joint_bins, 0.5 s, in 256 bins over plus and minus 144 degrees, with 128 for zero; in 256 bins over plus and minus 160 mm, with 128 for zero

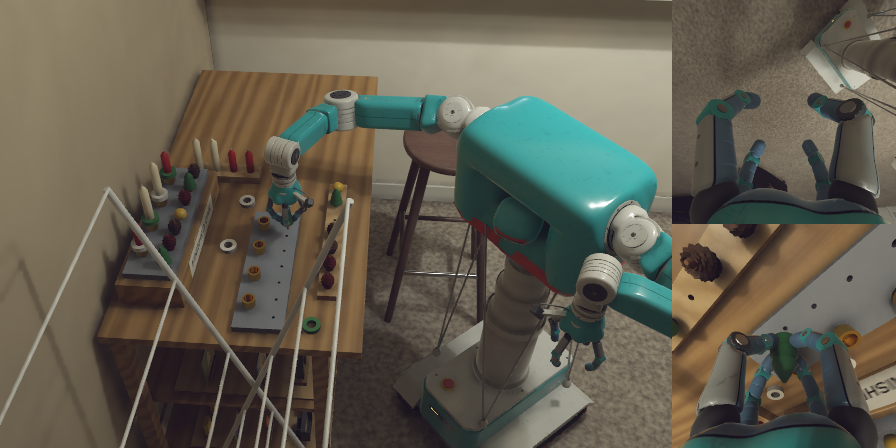R joints 54 68 -36 91 81 -101 65, 494 -416 849, 0 0 -100, 82 -58 0, 23, tips 0 -17 122, 18 0 121, 0 19 123, -19 0 122. L joints 57 91 -26 135 -68 102 -27, 307 337 963, -1 1 -100, 0 -100 -1, 70, tips 0 42 123, 41 0 123, 0 -41 123, -42 0 123. Torso joints 336. Base. Camera 1155 726 2100, -42 -58 -70, -81 58 0

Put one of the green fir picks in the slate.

128 128 128 127 128 128 127 16 128 128 128 128 128 128 128 128 128 128 128 128 128 128 128 128 128 128 128 142 128 128 128 128 128 128 128 128 128 128 128 128 128 128 128 128
